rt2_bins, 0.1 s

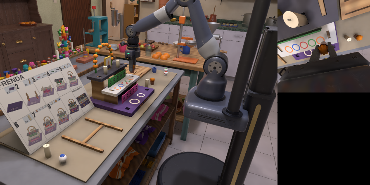R 530 5 173, 0 0 -100, 0 -100 0, 29. Base. Camera 14 1088 595, 36 -83 -44, -91 -41 4

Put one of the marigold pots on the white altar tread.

0 128 146 128 128 128 128 198 128 128 128
